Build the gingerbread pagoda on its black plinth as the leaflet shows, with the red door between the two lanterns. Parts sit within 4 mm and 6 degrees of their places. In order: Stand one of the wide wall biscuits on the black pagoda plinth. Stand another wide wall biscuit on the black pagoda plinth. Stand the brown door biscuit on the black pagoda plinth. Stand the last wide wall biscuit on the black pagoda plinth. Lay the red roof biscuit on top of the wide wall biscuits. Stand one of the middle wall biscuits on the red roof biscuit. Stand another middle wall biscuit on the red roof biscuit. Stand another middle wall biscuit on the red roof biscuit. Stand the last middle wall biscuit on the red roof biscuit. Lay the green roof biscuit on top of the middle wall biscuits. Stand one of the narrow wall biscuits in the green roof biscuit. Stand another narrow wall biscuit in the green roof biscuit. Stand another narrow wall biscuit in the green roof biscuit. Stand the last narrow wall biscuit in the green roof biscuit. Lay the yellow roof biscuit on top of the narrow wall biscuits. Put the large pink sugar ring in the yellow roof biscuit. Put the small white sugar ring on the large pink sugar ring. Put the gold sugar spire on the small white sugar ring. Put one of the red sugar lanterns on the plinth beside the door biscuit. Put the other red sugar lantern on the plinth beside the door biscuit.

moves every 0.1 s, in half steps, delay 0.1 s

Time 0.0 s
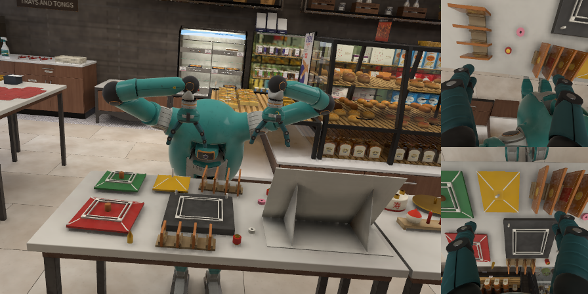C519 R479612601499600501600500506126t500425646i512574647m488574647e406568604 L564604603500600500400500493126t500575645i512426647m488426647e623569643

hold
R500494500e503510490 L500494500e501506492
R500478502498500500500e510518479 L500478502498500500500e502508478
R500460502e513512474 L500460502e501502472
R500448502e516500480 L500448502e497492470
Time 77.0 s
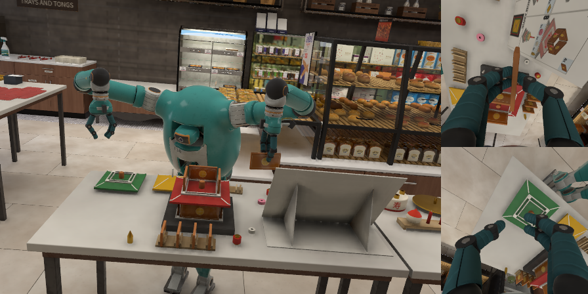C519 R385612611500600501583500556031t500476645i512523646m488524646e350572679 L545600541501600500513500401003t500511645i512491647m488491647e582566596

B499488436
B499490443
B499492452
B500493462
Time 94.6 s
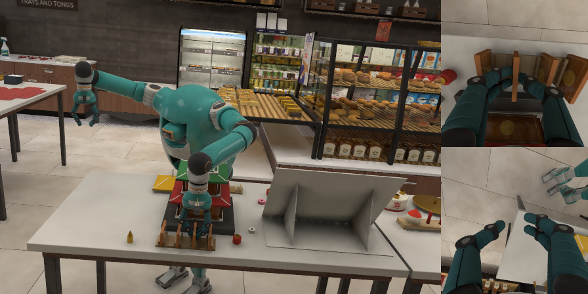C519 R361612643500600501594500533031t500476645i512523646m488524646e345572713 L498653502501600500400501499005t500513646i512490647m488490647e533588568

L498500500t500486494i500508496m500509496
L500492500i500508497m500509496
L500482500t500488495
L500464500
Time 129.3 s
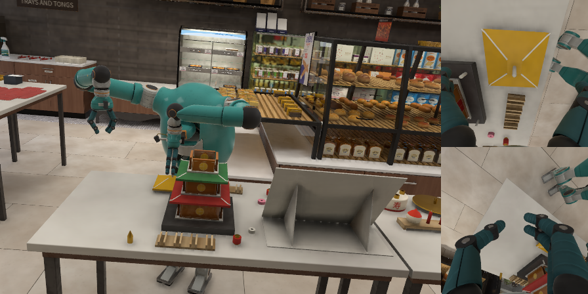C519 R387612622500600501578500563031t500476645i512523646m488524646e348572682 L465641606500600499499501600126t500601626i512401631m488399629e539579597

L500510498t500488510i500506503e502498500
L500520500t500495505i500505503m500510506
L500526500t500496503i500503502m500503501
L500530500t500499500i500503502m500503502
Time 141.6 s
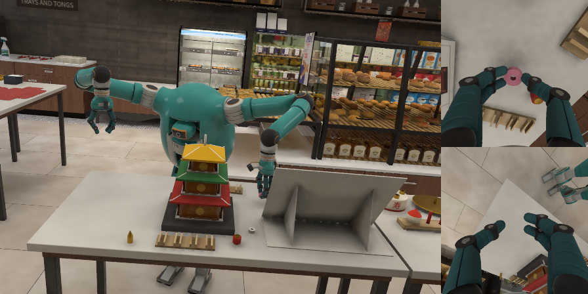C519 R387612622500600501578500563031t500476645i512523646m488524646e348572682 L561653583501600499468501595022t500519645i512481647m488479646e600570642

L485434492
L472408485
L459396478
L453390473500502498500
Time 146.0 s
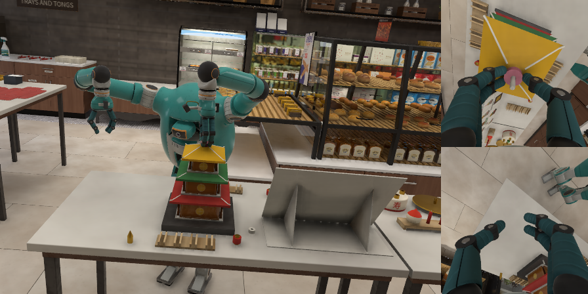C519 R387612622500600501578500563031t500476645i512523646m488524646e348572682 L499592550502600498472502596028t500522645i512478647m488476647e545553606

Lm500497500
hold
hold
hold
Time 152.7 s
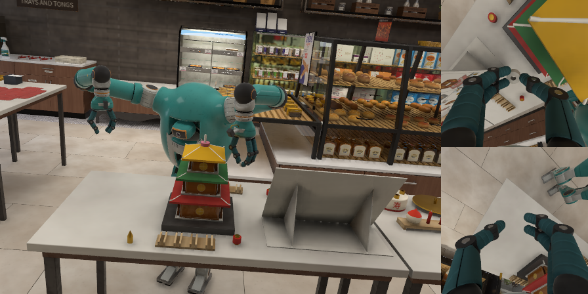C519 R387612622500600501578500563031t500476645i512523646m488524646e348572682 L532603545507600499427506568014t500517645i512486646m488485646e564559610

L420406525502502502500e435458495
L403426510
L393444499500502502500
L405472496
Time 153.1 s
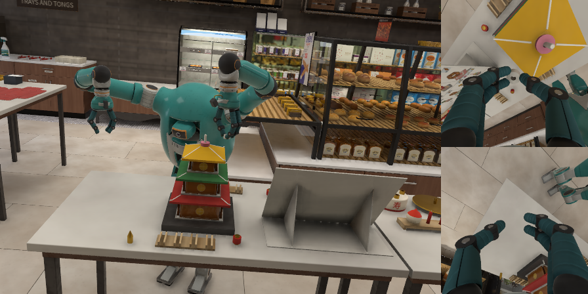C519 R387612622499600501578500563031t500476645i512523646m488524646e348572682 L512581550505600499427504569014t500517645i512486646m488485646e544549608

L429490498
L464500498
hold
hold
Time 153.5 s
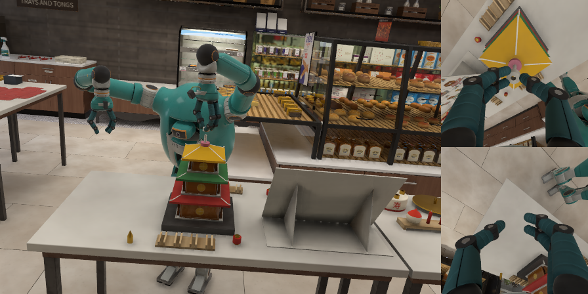C519 R387612622500600501578500563031t500476645i512523646m488524646e348572682 L499578550505600499428504569014t500517645i512486646m488485646e535548607

hold
L500510500498500500500
L500516502496500498500
L502514502
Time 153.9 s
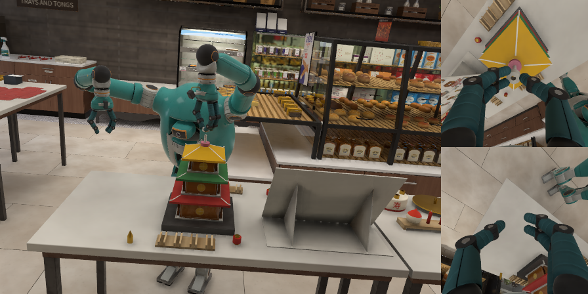C519 R387612622500600501578500563031t500476645i512523646m488524646e348572682 L499580549505600498428505569014t500517645i512486646m488485646e538549607

L502510500
L500510500
L500510500
L500510500
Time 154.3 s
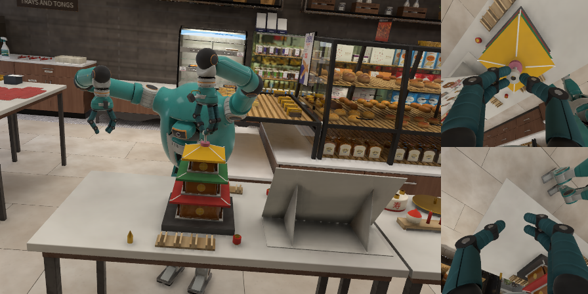C519 R387612622500600501578500563031t500476645i512523646m488524646e348572682 L499582550505600497428506569014t500517645i512486646m488485646e539549607

L500510500
L500508500
Lt500495498i500503499m500506498
Lt500496499i500502499m500505498
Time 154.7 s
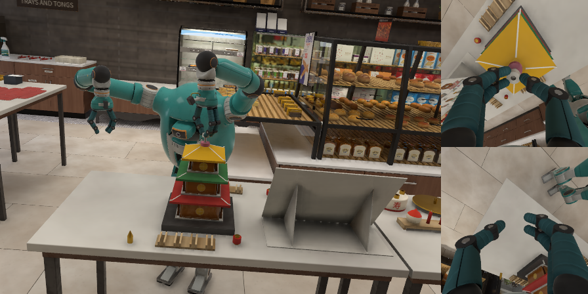C519 R387612622500600501578500563031t500476645i512523646m488524646e348572682 L499584550505600497428506569014t500517645i512486646m488485646e540550606

hold
R496498500500502500500t500502500i500498500m500498500 L500502500
R471484507500510500500t500504499i500497499m500497499 L500508500
R439472515500518500500t500501500i500498500m500498500 L500514500
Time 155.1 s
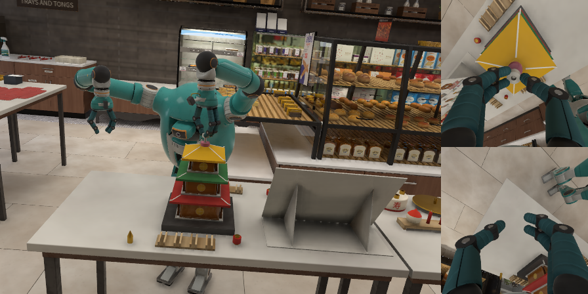C519 R386612622500600501579500562029t500477645i512523646m488523646e347572683 L499584550505600497428506569015t500517645i512486646m488485646e540550606

R406470522500524500500t500505499i500496499m500496499 L498518502
R382474527500528500500t500499501i500500501m500500501 L498518500
R370476528500532500500t500504499i500497500m500498500 L500514500
R370478528500532500500t500498501i500501501m500501501e490492553 L500510500t500496499i500501500m500503499
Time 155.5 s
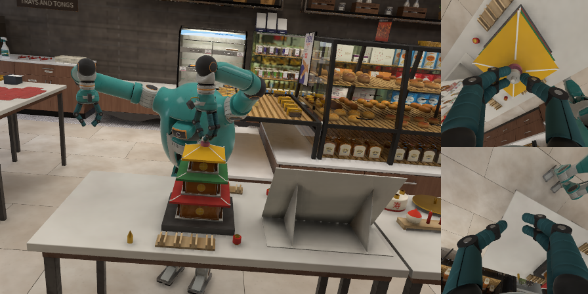C519 R368606626500600501588500548023t500480645i512520646m488520646e344571692 L499588550505600497428506569015t500518645i512486646m488485646e542551606

R372480528500532502500e494490541 Lt500499500m500501500
R372478528500534502500t500497501e497494528 L500500500t500501500i500499500m500499500
R370480528500532502500e497498512 Lt500502500i500498500m500498500
R374484528500530502500i500501500e500498504 L500498500t500504500i500496500m500497500
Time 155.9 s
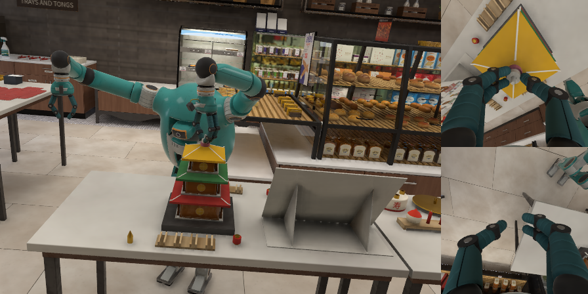C519 R336601633501600501598499522026t500478645i512521647m488521647e342569702 L499589550505600497428506569017t500518645i512486646m488484646e542552606

R398498523500526502500e502496500 L500492500t500505500i500495500m500496500
R425508516500522502500e499504492 L500482500t500505500i500493500m500494500
R461504508500514502500e499504494 L500454500i500494500
Re500500498 L502444502t500502500i500495500m500496500
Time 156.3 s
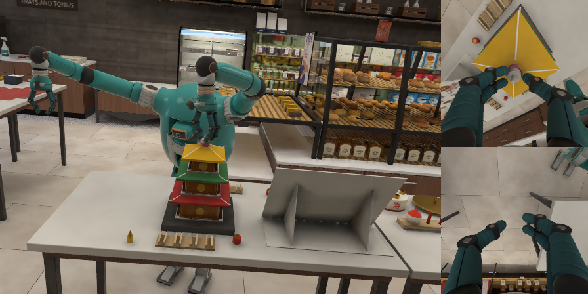C519 R317600637501600501600499505027t500477645i512521647m488521647e343569701 L499587550505600497428506569025t500523645i512481646m488480646e541551606

L521460508502504502500
R500498498 L546480515502506504500
L577510524502506504500
L592530530503508506500
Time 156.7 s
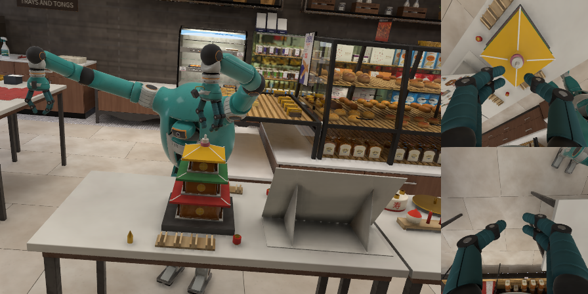C519 R315600638500600501600500503027t500477645i512521647m488521647e343569701 L506578552503600498430504571031t500525645i512476646m488476646e549549609

L579542528505508506500e597518526
L552540521504506504500
L523524510
hold
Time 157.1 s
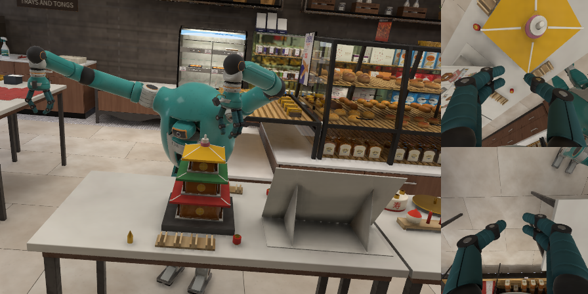C519 R316600638500600501600500503027t500477645i512521647m488521647e343569701 L520586557500600500433500574032t500525645i512476646m488476646e563552613

hold
hold
hold
B501500505
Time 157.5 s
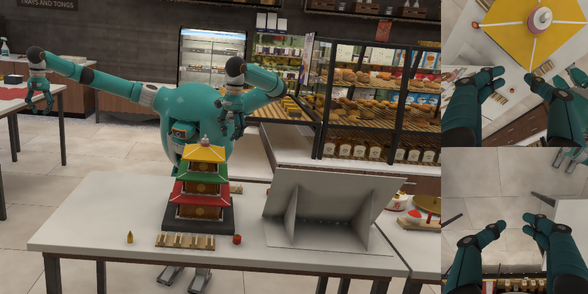C519 R315600638500600501600500503027t500477645i512521647m488521647e343569701 L521587558500600500433500574032t500525645i512476646m488476646e564552613

B502500513
B503500523
B503499533
B504499542
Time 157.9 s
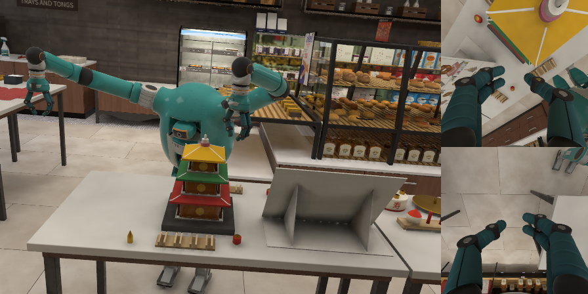C519 R320600626500600501600500509027t500477645i512521647m488521647e343569691 L530587559500600500429500570032t500525645i512476646m488476646e570552618

B505499550
L500500500 B507499556
B507499563
B508499569
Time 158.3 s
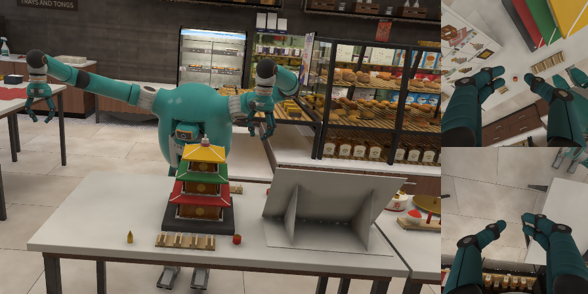C519 R336600598500600501597500526027t500477645i512521647m488521647e348569666 L554587567500600500418500557032t500525645i512476646m488476646e584552632

B508499574
B508499577
B509500579
B509499579
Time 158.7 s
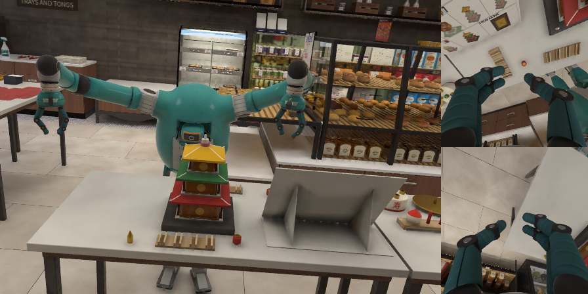C519 R365600564500600501588500548027t500477645i512521647m488521647e361569633 L585587585500600500407500536032t500525645i512476646m488476646e598552654

B509499580
B509499578
B509499577
B508499572
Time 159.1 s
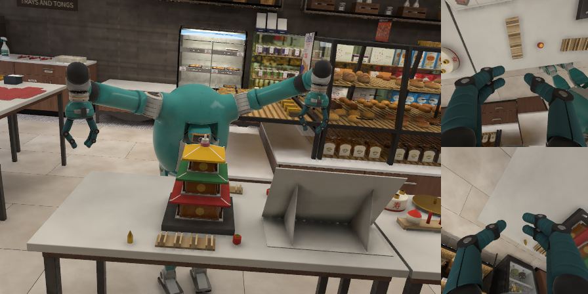C519 R398600540499600501576500565027t500477645i512521647m488521647e377569609 L608587607500600500401500516032t500525645i512476646m488476646e606552674

B507499568
B507499562
B506500555
B505500548
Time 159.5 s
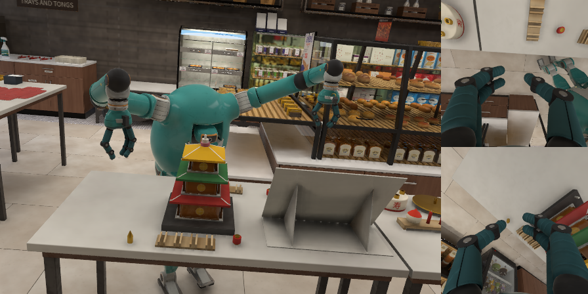C519 R437600523499600501560500580027t500477645i512521647m488521647e404569583 L627587634500600500400500494032t500525645i512476646m488476646e611552702

B504499540
B503499531
B502500521
B502500511
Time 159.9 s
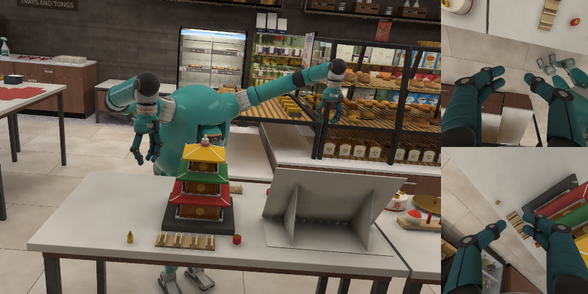C519 R455600518499600501552500586027t500477645i512521647m488521647e417569575 L634587647500600500401500484032t500525645i512476646m488476646e610552714

hold
hold
hold
hold
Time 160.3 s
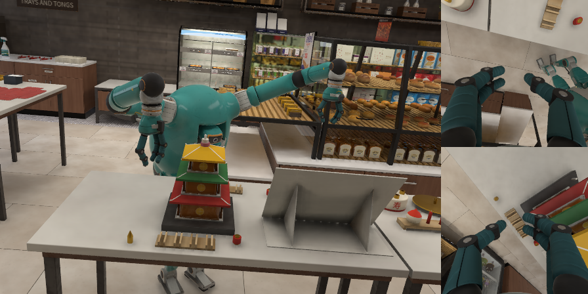C519 R457600517499600501551500586027t500477645i512521647m488521647e418569574 L634587648500600500401500484032t500525645i512476646m488476646e610552714

hold
hold
hold
hold
R493516489500502500500
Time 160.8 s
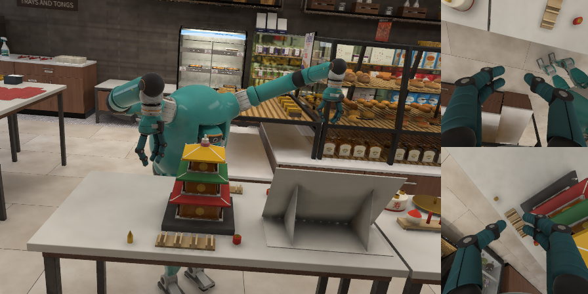C519 R457600518499600501551500586027t500477645i512521647m488521647e418569574 L634587648500600500401500484032t500525645i512476646m488476646e610552714

R486536477500504500500
R478566466500508500500
R474592461500512500500
R471608457500514500500
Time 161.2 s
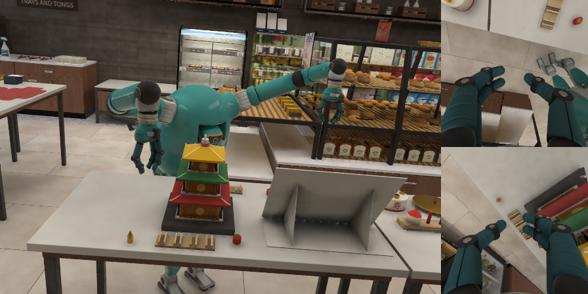C519 R454608513499600501554500584027t500477645i512521647m488521647e417572574 L634587648500600500401500484032t500525645i512476646m488476646e610552714

R471608457500514500500
R471606457498512500500
R473604459498512498500
R479588470498510500500e515530490
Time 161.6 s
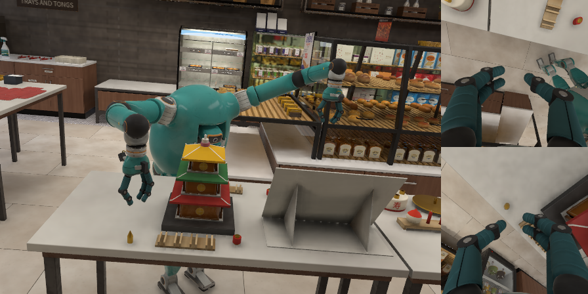C519 R447635503499600501563500578027t500477645i512521647m488521647e420583571 L634587648500600500401500484032t500525645i512476646m488476646e610552714

R486568481498506500500
R493536491
hold
R502498500500500500500
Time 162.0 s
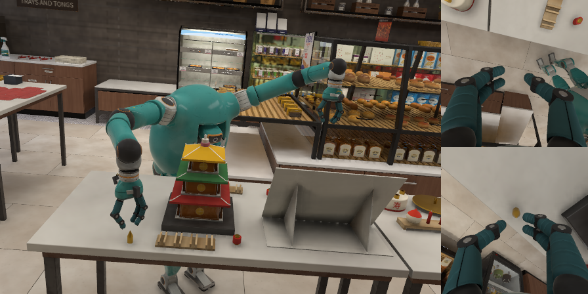C519 R444647499499600501566500575027t500477645i512521647m488521647e421586570 L634587648500600500401500484032t500525645i512476646m488476646e610552714

hold
hold
R500534500
R500564502t500504500i500496500m500496500
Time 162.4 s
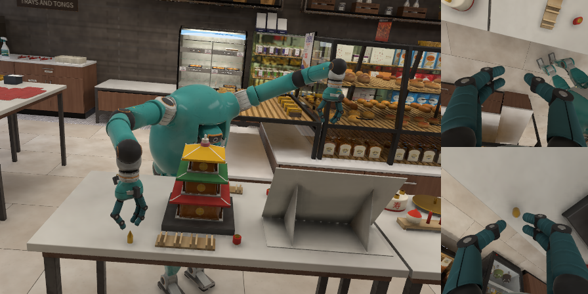C519 R444647499500600500566500575027t500477645i512521647m488521647e422587570 L634587648500600500401500484032t500525645i512476646m488476646e610552714

R502562502t500505500i500495500m500495500
R502538500t500505500i500495500m500495500
R500522500t500505500i500495500m500495500
R500514500t500505500i500495500m500495500
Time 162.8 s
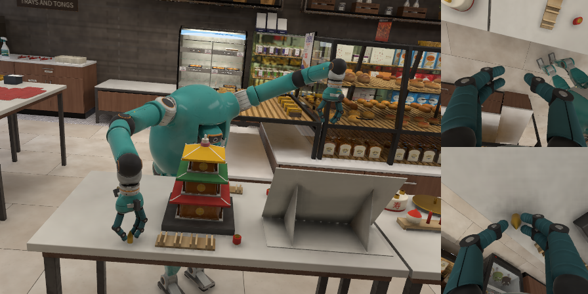C519 R444659499499600501566500575018t500482645i512517647m488517647e422592570 L634587648500600500401500484032t500525645i512476646m488476646e610552714

R500508500t500505500i500495500m500495500
Rt500505500i500495500m500495500
Rt500505500i500494500m500495500
Rt500502499i500498499m500498499
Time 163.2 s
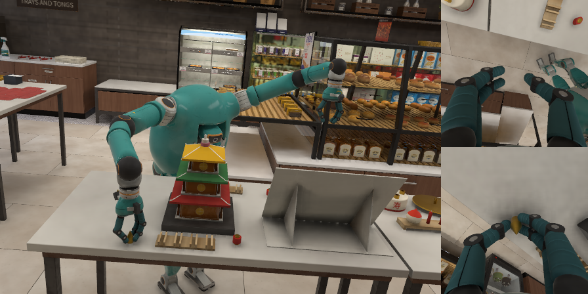C519 R444660499500600501566500575009t500487646i512513647m488512647e422592570 L634587648500600500401500484032t500525645i512476646m488476646e610552714

Rt500505497i500496498m500496498
Rt500509496i500494497m500494497
R500494500t500509496
R500484500i500493497
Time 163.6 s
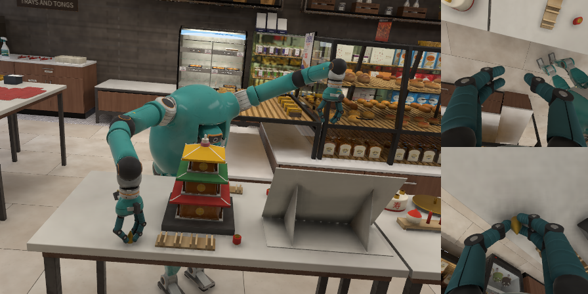C519 R444660499499600501566500575007t500488645i512512647m488511647e422592570 L634587648500600500401500484032t500525645i512476646m488476646e610552714

R500466500m500493497
R500458500
R500470500
hold
